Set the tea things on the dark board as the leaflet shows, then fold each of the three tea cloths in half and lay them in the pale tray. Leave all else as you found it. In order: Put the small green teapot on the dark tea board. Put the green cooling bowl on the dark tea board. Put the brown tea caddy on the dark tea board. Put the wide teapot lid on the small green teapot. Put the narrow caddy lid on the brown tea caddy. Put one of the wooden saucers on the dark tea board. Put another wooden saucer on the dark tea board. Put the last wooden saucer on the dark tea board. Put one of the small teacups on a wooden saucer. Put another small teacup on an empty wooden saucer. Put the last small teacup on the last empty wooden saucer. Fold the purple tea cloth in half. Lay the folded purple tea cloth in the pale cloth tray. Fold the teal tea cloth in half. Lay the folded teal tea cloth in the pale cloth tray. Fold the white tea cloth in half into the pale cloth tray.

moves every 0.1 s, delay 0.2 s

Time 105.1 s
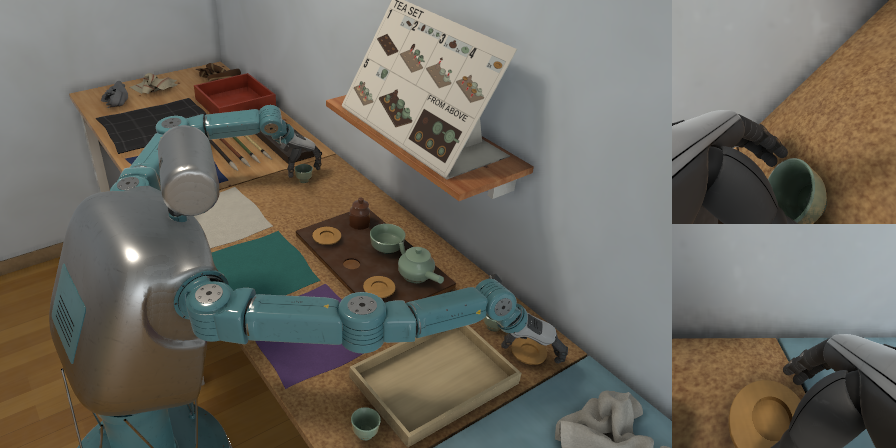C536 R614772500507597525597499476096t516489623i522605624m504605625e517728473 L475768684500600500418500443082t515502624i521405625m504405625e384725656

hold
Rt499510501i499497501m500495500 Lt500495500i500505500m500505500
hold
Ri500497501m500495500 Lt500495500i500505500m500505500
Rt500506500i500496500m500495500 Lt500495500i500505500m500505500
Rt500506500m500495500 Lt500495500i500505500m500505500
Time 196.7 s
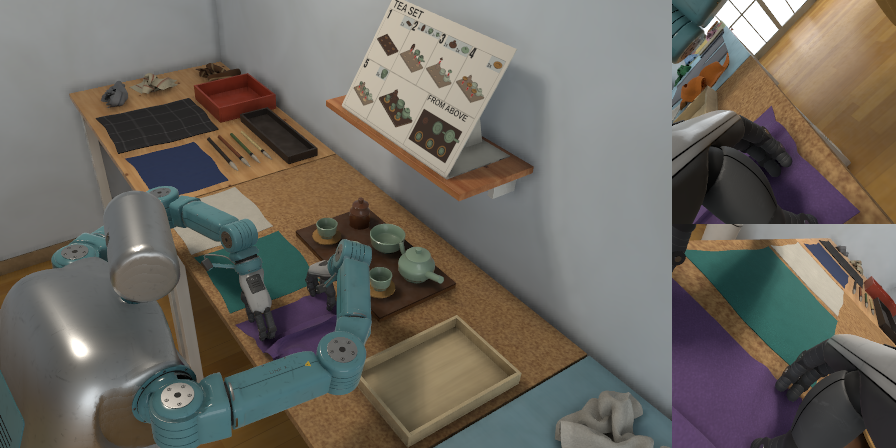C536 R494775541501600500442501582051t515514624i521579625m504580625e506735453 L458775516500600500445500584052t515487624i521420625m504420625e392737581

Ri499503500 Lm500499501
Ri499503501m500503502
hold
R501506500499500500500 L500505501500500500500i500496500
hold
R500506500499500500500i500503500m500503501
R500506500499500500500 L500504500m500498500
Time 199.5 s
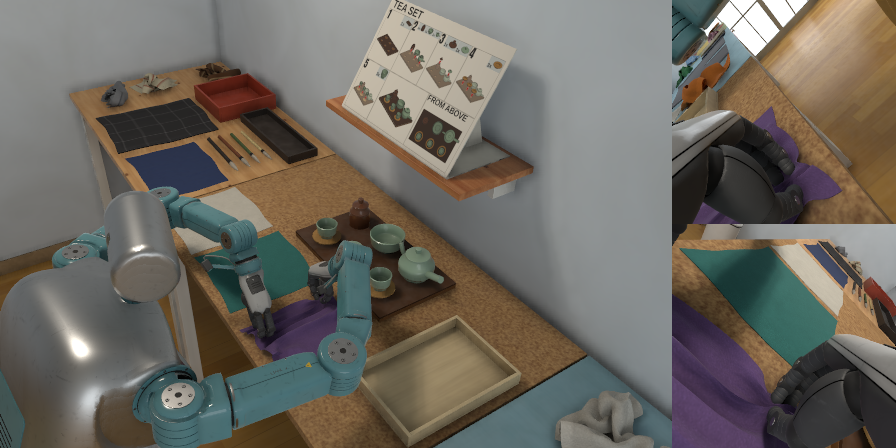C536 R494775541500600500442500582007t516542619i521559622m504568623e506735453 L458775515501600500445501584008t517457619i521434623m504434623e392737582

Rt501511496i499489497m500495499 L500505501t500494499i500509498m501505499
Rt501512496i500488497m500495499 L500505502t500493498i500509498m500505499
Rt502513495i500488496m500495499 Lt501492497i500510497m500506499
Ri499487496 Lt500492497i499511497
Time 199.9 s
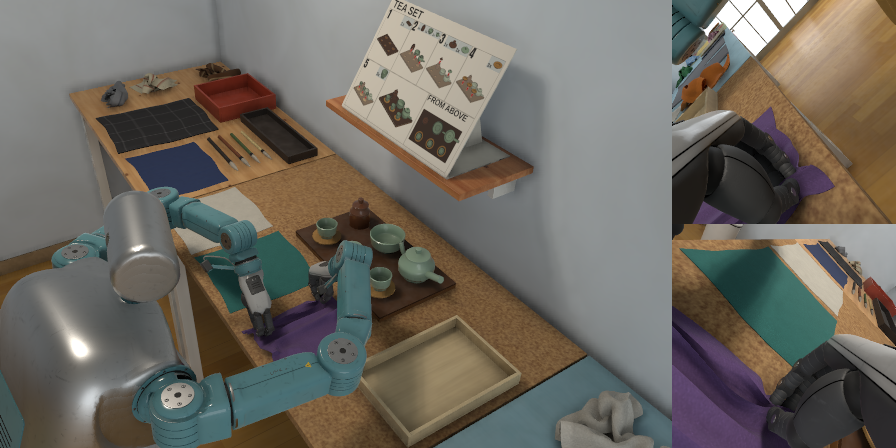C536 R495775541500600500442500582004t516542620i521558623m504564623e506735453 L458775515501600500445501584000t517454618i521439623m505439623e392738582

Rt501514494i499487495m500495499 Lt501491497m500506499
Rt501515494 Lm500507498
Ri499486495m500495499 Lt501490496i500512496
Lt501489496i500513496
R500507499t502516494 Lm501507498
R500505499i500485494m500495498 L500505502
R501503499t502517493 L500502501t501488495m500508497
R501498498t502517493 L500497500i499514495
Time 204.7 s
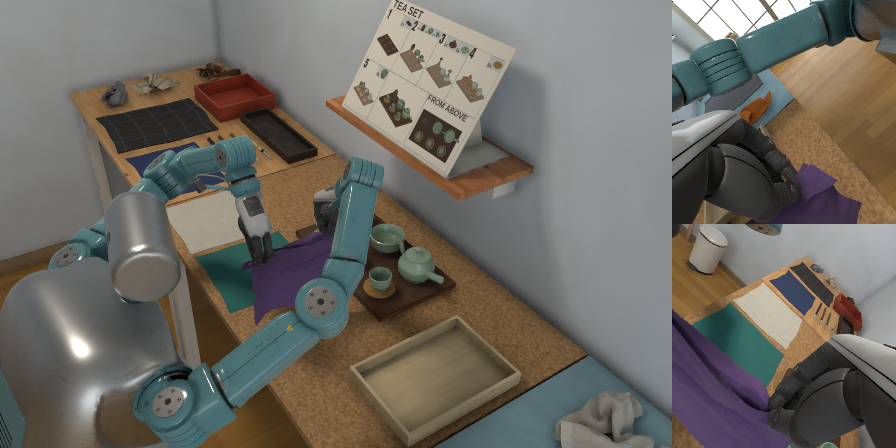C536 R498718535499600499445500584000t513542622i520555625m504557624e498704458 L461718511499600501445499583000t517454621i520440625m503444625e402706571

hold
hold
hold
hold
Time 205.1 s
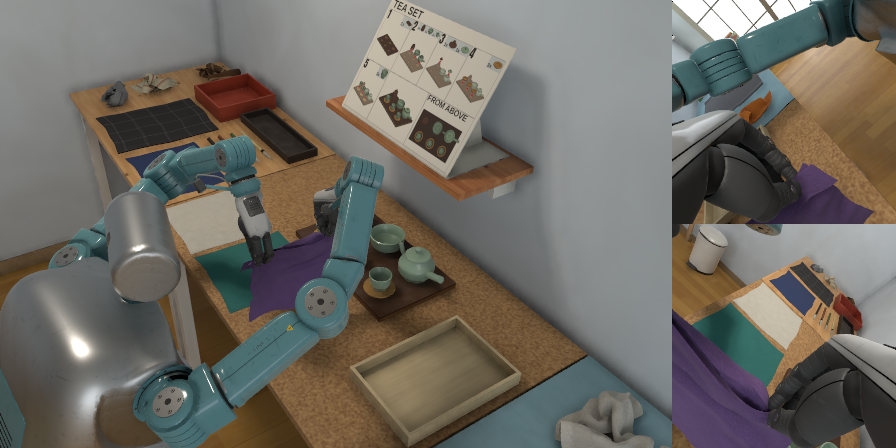C536 R498718535499600499445500584000t513542622i520555625m504557624e498704458 L461718511499600501445499583000t517454621i520440625m503444625e402706571

hold
hold
hold
hold
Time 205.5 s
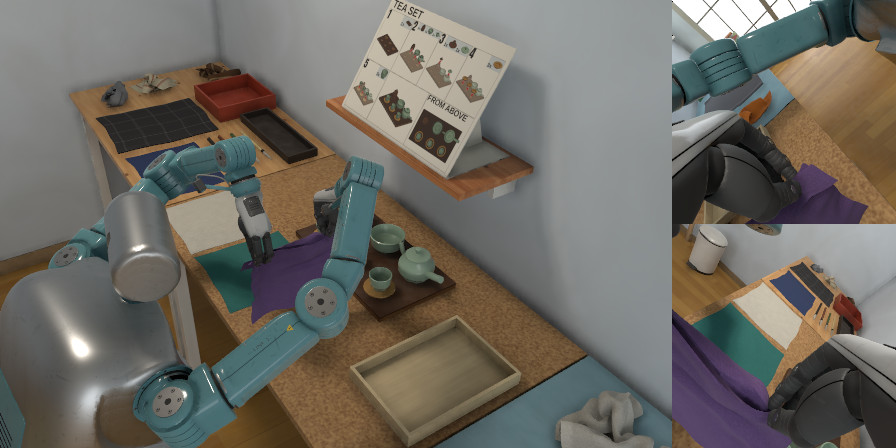C536 R498718535499600499445500584000t513542622i520555625m504557624e498704458 L461718511499600501445499583000t517454621i520440625m503444625e402706571

hold
hold
hold
hold
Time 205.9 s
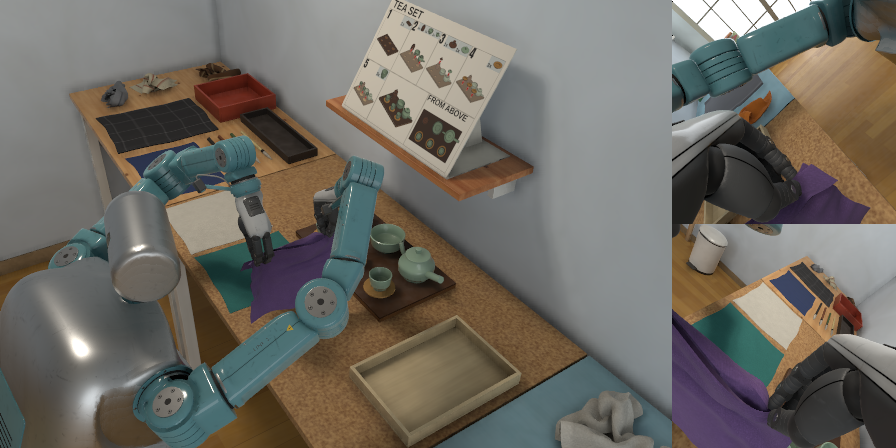C536 R498718535499600499445500584000t513542622i520555625m504557624e498704458 L461718511499600501445499583000t517454621i520440625m503444625e402706571

hold
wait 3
R501501499 L501500499
R502501497 L502501497
R504502494 L504502494
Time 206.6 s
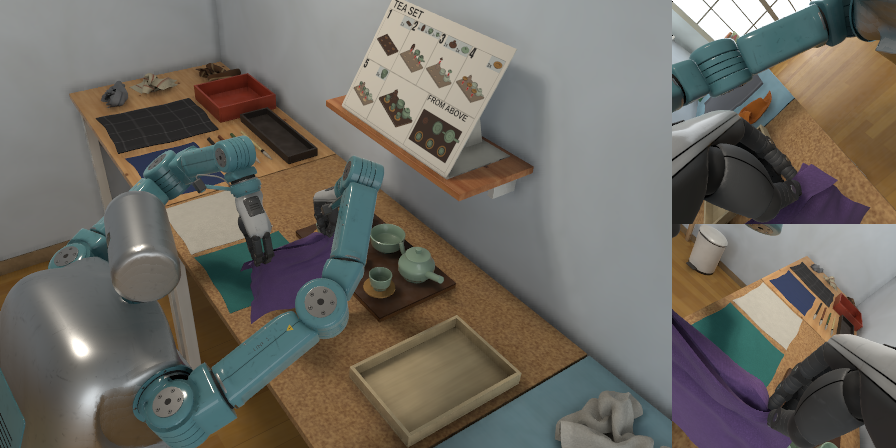C536 R498718535499600499445500584000t513542622i520555625m504557624e498704458 L461718511499600501445499583000t517454621i520440625m503444625e402706571

R506503491e506499489 L505503491
R508504488e508502485 L508504488
R509505485 L509505485
R512507483 L511507483
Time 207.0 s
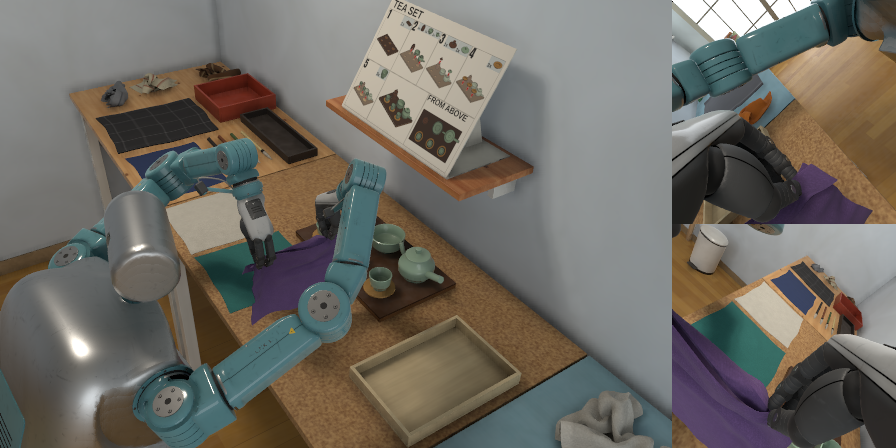C536 R499719533499600499445501584000t513542622i520555625m504557624e500705455 L462719509499600501445499583000t517454621i520440625m503444625e404706570

R513506482 L512506482
R512505480 L512506480
R512506481 L512506481
R513507481 L513507481
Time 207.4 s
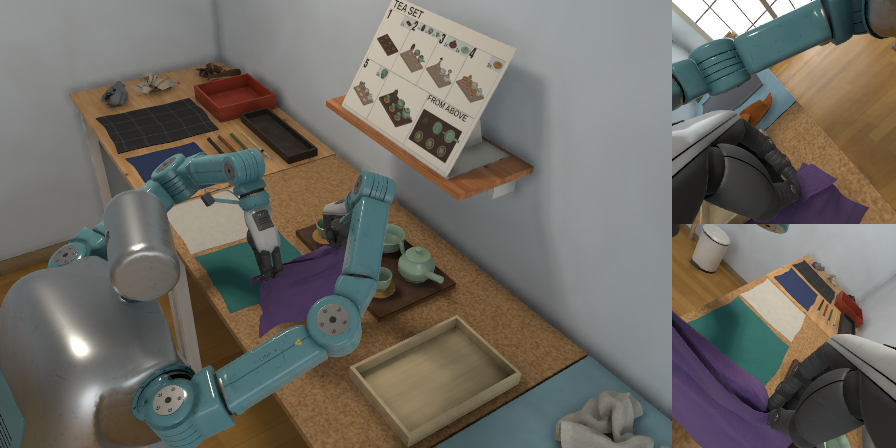C536 R504721526499600499445500584000t513542622i520555625m504557624e504707448 L467721502499600501445499583000t517454621i520440625m503444625e409705566

R513507481 L512506481
R512506481 L512506481e512497486
R512506481e506503482 L512506481e510497488
R512506482 L512507481e511499486
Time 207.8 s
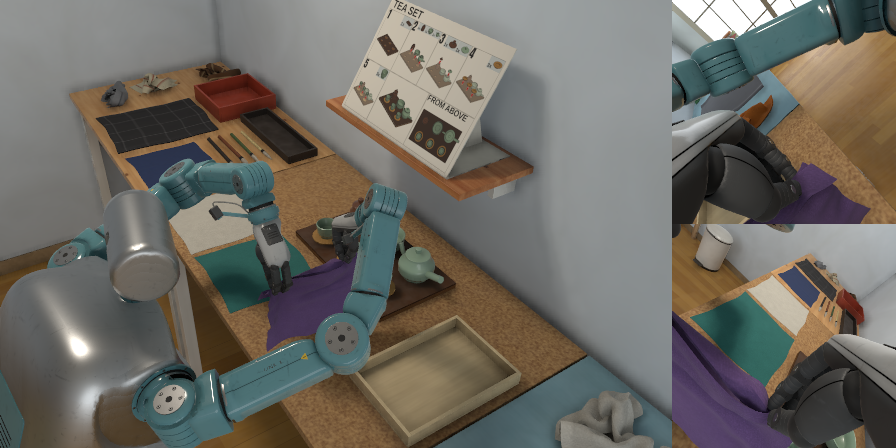C536 R508724519500600499445500584000t513542622i520555625m504557624e508711441 L471724495499600501445499583000t517454621i520440625m503444625e415705560

R511506482 L511506482e511500486
R509508486 L509508486e509501489
R507510490 L507510491
R502511497 L502511496
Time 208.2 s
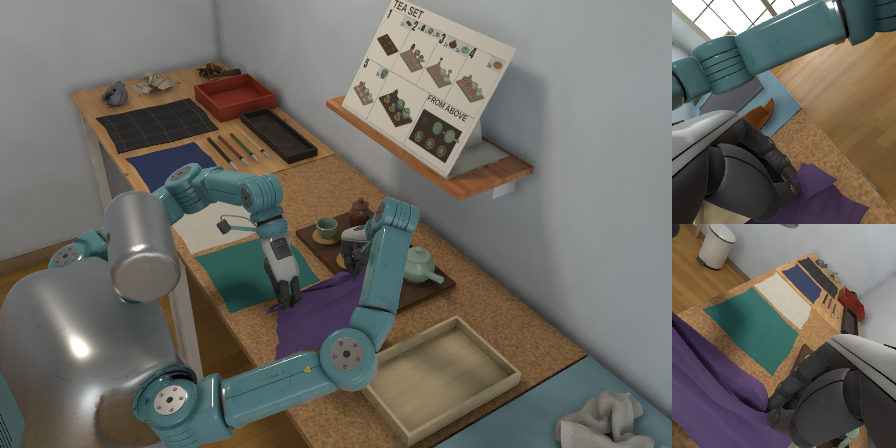C536 R514727510500600499445500584000t513542622i520555625m504557624e510713434 L477727486499600501445499583000t517454621i520440625m503444625e419705554

R499513502 L498513501
R496515508 L495515508
R493516512 L493516512
R491517514 L491517514
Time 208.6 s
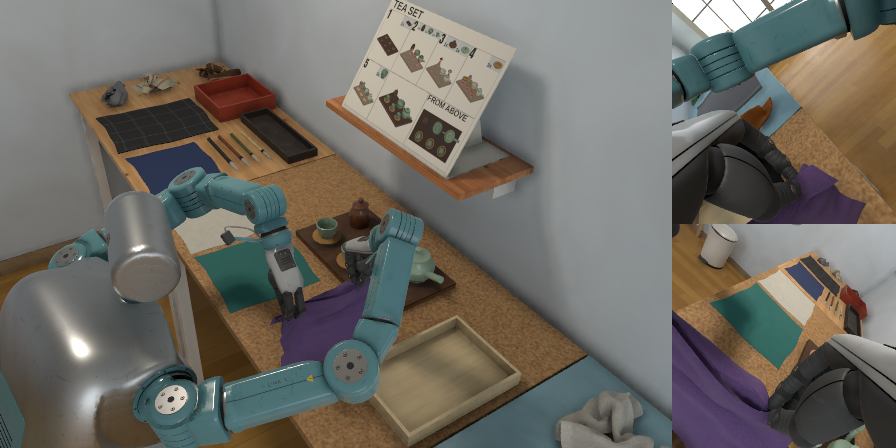C536 R515732508499600499445500584000t513542622i520555625m504557624e512716431 L478731484499600501445499583000t517454621i520440625m503444625e421707554

R491517514 L491517514
R491517513 L491517514
R491517513 L491516513
R491517514 L491517513
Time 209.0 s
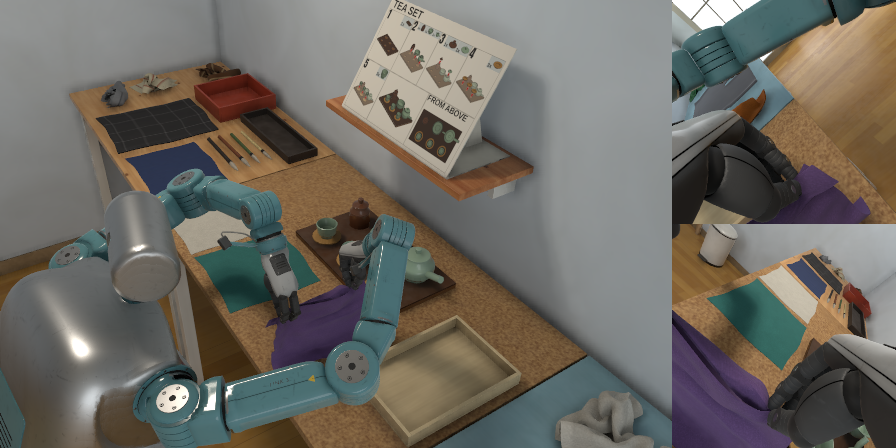C536 R512738513499600499445501584000t513542622i520555625m504557624e512719433 L475739490499600501445499583000t517454621i520440625m503444625e417712560

R491517514 L491517514e488509514
R492517514 L491517514e487508514
R491517514 L491516513
R491517513 L491517513
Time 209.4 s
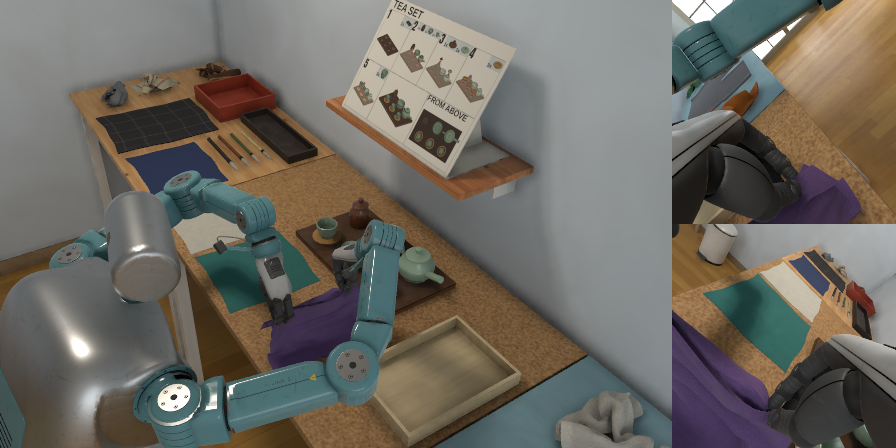C536 R509745518499600499445501584000t513542622i520555625m504557624e512723436 L472745494499600501445499583000t517454621i520440625m503444625e413716566

R492517513 L491517514
R491517513e498504508 L491517514
R491517514 L491517513
R492516514 L491517513
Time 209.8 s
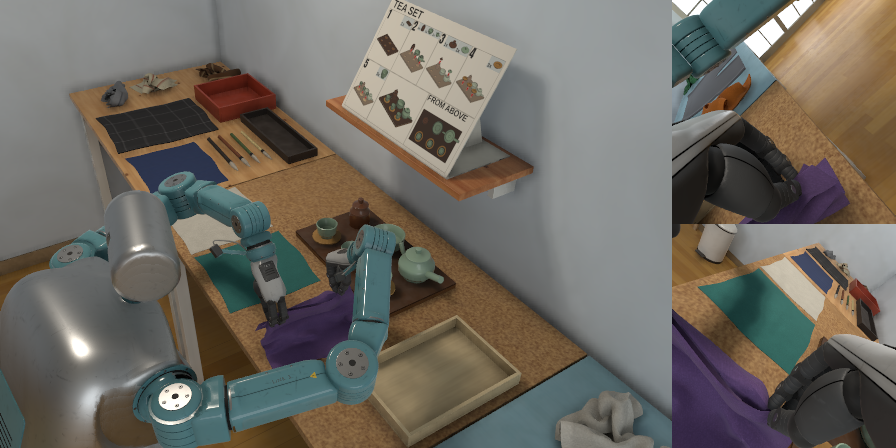C536 R505752524499600499445501584000t513542622i520555625m504557624e511726440 L468752500499600501445499583000t517454621i520440625m503444625e408721572

R492517514 L491517514
R492517514 L491517514
R491517513 L491516513
R492516512 L492516512
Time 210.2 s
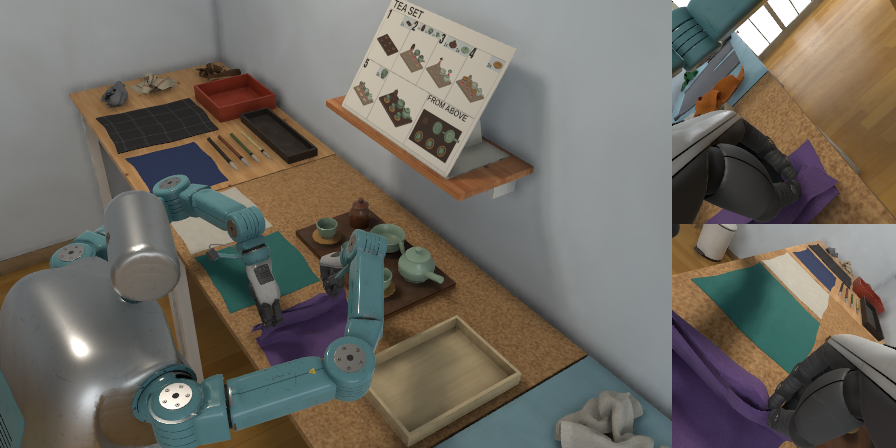C536 R501760530499600499445501584000t513542622i520555625m504557624e510728444 L464760507499600501445499583000t517454621i520440625m503444625e402726576

R492515512 L493515512
R493513511 L493513511
R494511509 L494511509
R496509507 L495509507
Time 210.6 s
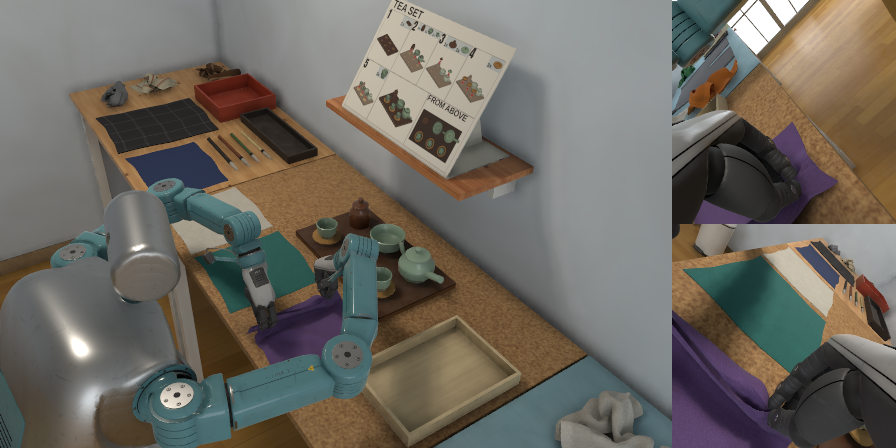C536 R497767536499600499445500584000t513542622i520555625m504557624e508732448 L460767512499600501445499583000t517454621i520440625m503444625e396730580

R497507506 L496507505
R498505504 L497504504
R499503502 L499503502
hold
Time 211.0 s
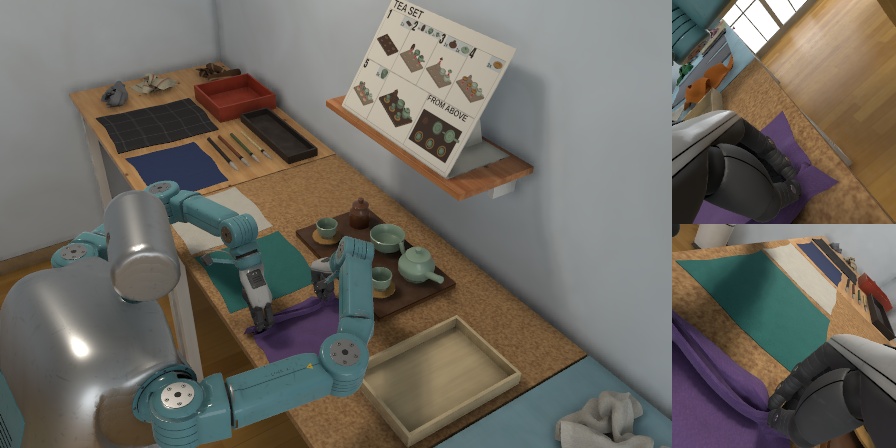C536 R495771539499600499445500584000t513542622i520555625m504557624e507734451 L458771515499600501445499583000t517454621i520440625m503444625e393733581

R500500500 L500501500
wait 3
Rt504512495i500489495m500498499 Lt500491496i501512495m501505497
Rt502498500i501500499m500503501 Lt499505501i501503499m501497499
Rt502488502i501508500m500507502 Lt498515503i501496500m501492500
Rt502486502i500510500m500507501 Lt498517503i500495500m500492500
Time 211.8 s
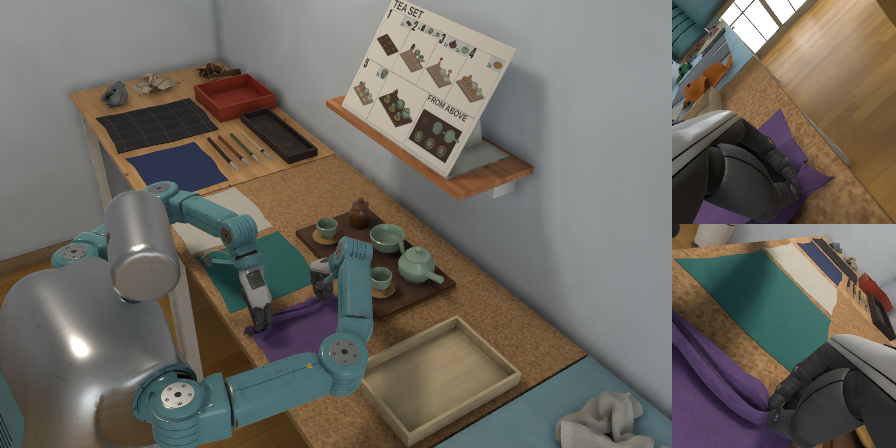C536 R495771539499600499445500584000t513542622i520555625m504557624e507734451 L458771516499600501445499583000t517454621i520440625m504443625e392734581

Rt501488502i500509501 Lt499514502
Rt500495500 Lt500506500m500498500
Rt500499500i500501500 Lt500501500
Rt500498500i500502500m500502500 Lt500502500i500498500m500498500
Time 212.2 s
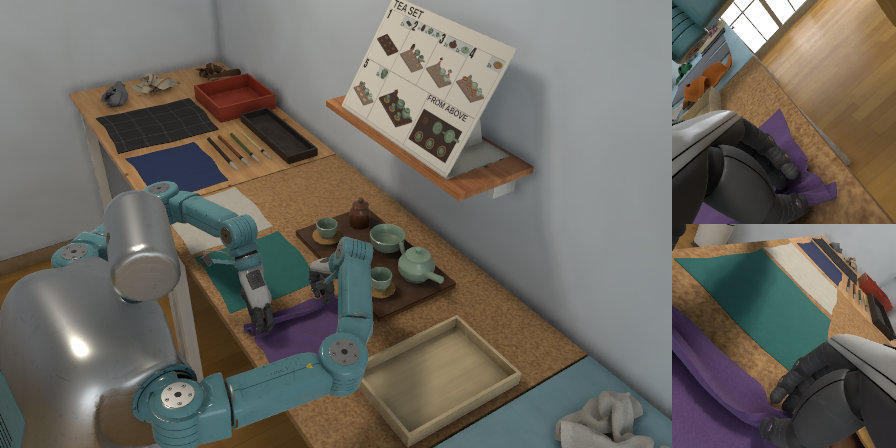C536 R495771539499600499445500584020t516530624i521564625m504565625e507734451 L458771516499600501445499583019t515470624i521436625m504435625e392734581

R499500501t500492500i500507500m500507500 L499500502t500507500i500492500m500492500
R498500503t500487500i500512500m500512500 L498500503t500512500i500487500m500488500
R497500505 L497500504m500490500
R497500506 L497500505
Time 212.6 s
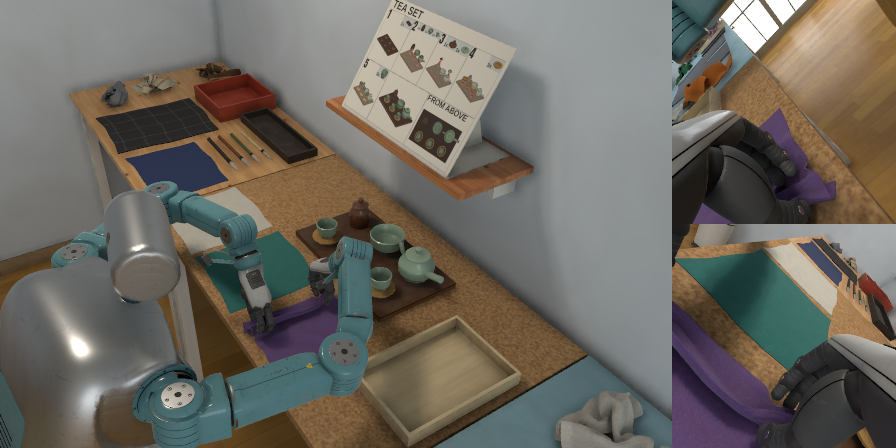C536 R495771540499600499445500584026t515526624i521568625m504568625e507734451 L458771516499600501445499583026t515474624i521433625m504432625e392734582

R496500506 L496499506e494497503
R496499505 L496499506e494496503
R497498504 L497498504
R498496503 L498496503
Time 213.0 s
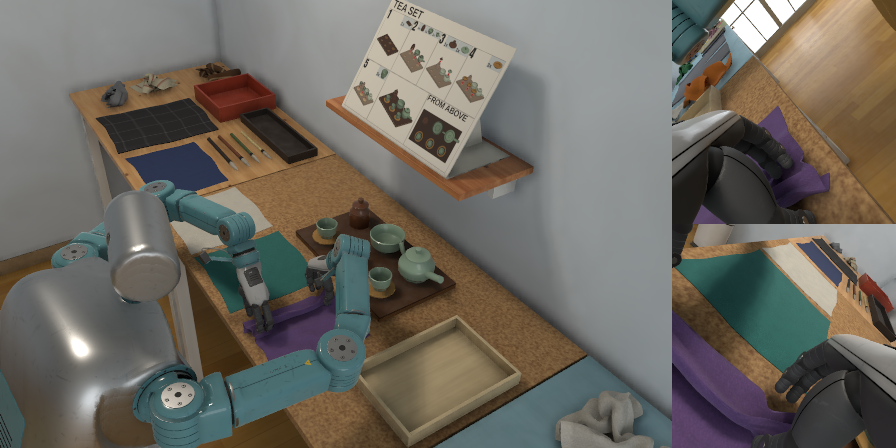C536 R493771542499600499445501584047t515516624i521577625m504577625e506734454 L456771518499600501445499583046t515483624i521422625m504422625e390733583

R498495502 L499495502
R499494501e499493501 L500494501
R500494501 L500494500
R500493500 L500493500
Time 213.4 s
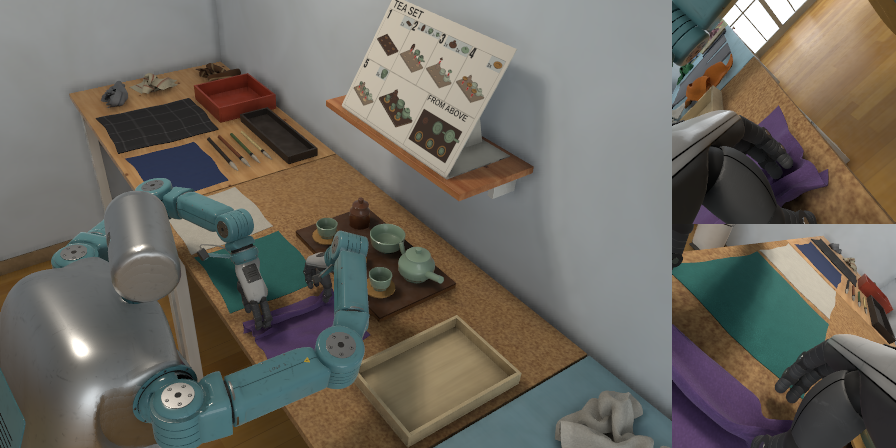C536 R492770543499600499445500584047t515516624i521577625m504577625e505733455 L455770520499600501445499583047t515484624i521422625m504422625e388732583

R500494500 L500493500
R500493500 L500493500
R500493500 L500493500
R500493500 L500493500
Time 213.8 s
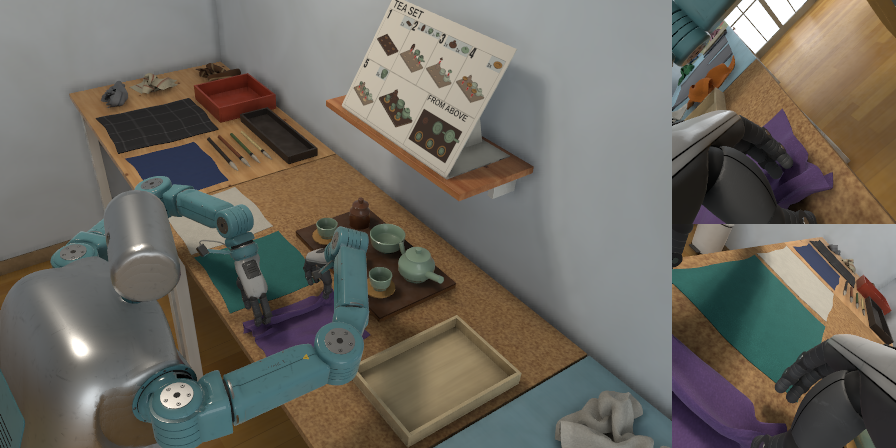C536 R492767543499600499445500584047t515516624i521577625m504577625e505731455 L455767520499600501445499583047t515484624i521422625m504422625e388731583

R500494500 L500494500
R500495500 L500496500
L500498500
hold
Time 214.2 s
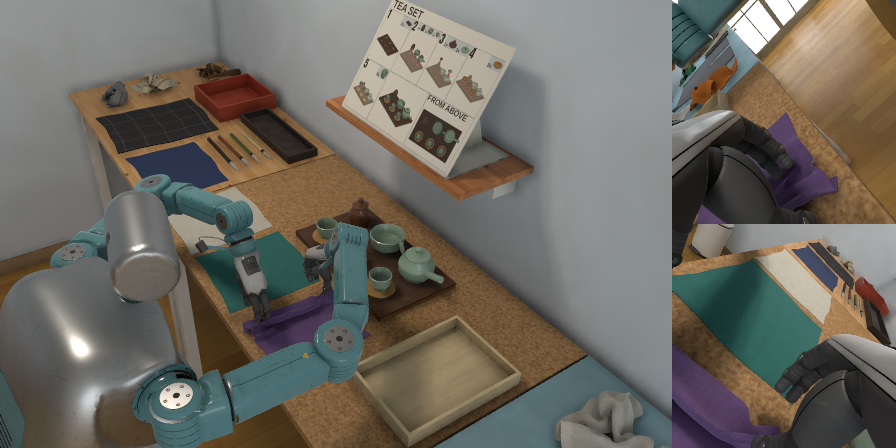C536 R492764543499600499445500584047t515516624i521577625m504577625e505729456 L455764520499600501445499583047t515484624i521422625m504422625e389729583

hold
R501501499t500501500 L501501499i500501500
R503501497 L503501497t500499500i500500501
R505501494t500505500i500497500m500499500 L505501494500501500500t500495500i500503500m500501500
R507502492500501499500t500502500i500498500m500498500 L506502491t500498500i500502500m500502500
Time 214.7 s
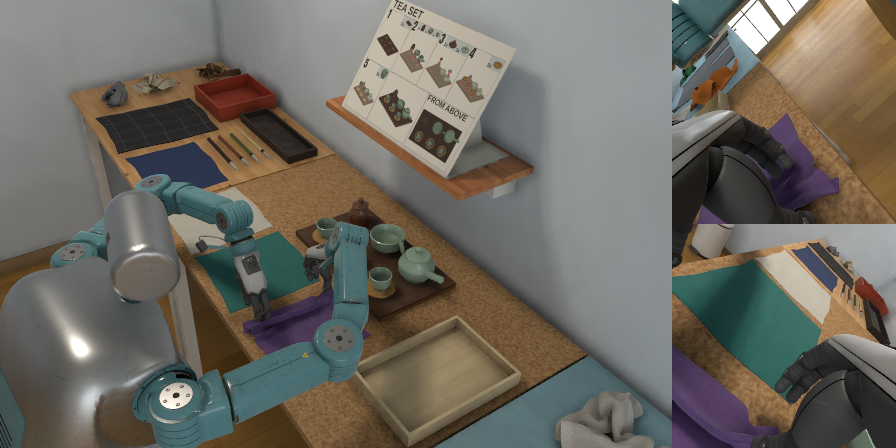C536 R492764543499600499445500584047t515516624i521577625m504577625e505729456 L455764519499600501445499583047t515484624i521422625m504422625e389729583

R507502491t500505500i500497500 L507503490500501500500t500495500i500504499
R508502490t499500500i500499500 L508503490t500500501i500501500m500502500
R508502491t500502500i500498500 L508502490500501500500t500498500i500502500m500501500
R508502491t500499500i500499500m500498500 L508502490t500501500m500502500
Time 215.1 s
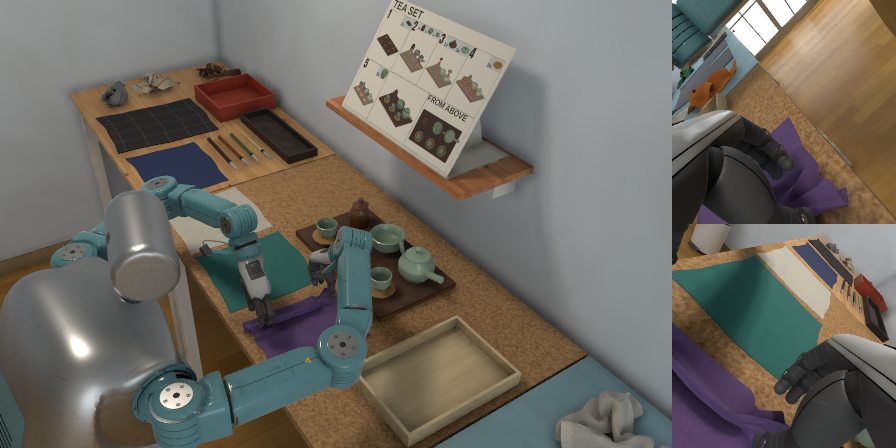C536 R495765540500600499446501584041t516520624i521575625m504576625e506730452 L458765516499600501446499584040t515480624i521425625m504424625e393730581

R507502491500501500500t500503500i500498500m500499500 L508502490500501500500i500501500
R508502490t500501500i500499500m500499500 L508502490t500499500i500501500m500502500
R508503491t500503500i500498500 L508502490500501500500t500496500i500502500m500501500
R508503491t500507499i500495499m500498500 L508502491t500498500m500502500
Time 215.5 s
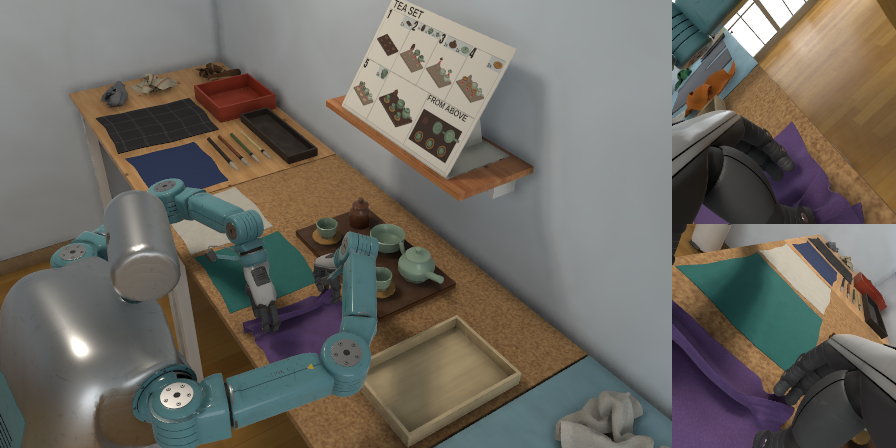C536 R499766536500600499447501585038t515521624i521573625m504574625e508731449 L461766512499600501447499585039t515480624i521426625m504426625e398730579

R508502491500501499500t500501500i500499500m501500500e504498490 L507503491t500495499i500503500
R507502491t500504500i500497500m500498500 L506504491500501500500t500501500i500501500
R507503492t500497501i500502501 L505506493t500501500e507499496
R506505493 L504508496i500499500
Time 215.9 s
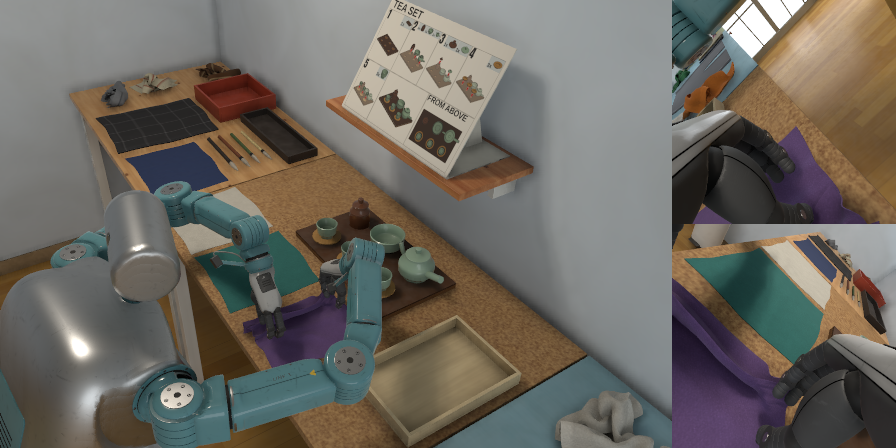C536 R502766532501600499447501585032t515525624i521570625m504574625e510731445 L465767508499600501448498585033t515476624i521429625m504428625e402730576

R504507495t500497500 L503509498
R503508497 L501511499
R502510499 L499511501
R500511500 L498509503
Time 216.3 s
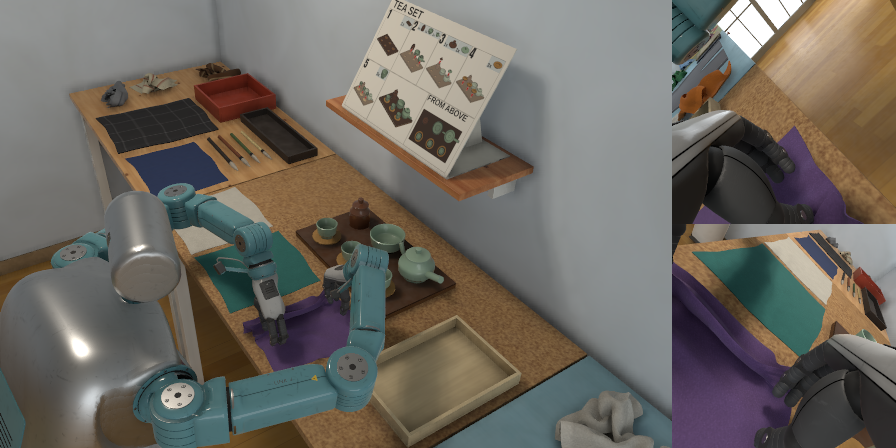C536 R504768529501600499448501585034t515523625i521571626m504572625e511732441 L466770506499600501448498586034t515478624i521429625m504428625e404731575

R498510502 L496505506
R497508504 L495503509
R496504507 L494501510
R495501509 L494500510
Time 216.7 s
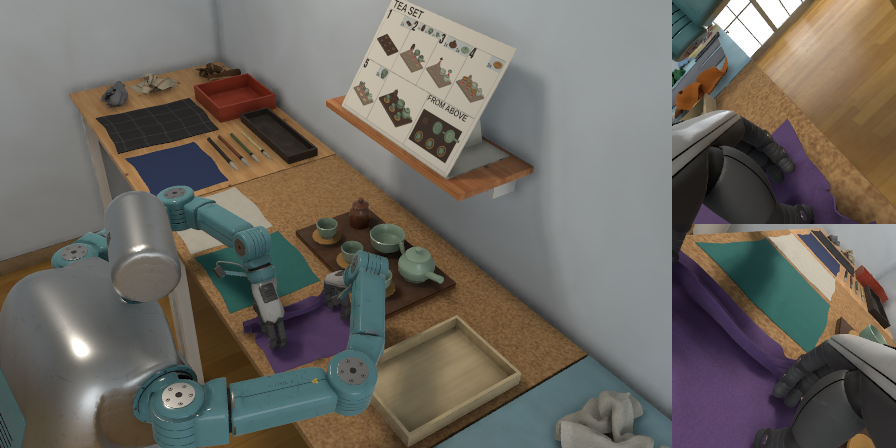C536 R504773530501600499448501585035t515522624i521571626m504572625e511735441 L465773508499600501448498585035t515478624i521428625m504428625e403733576

R494500510 L495500508
R494500509 L497500506
R496500508 L498500504
R497500506500501500500
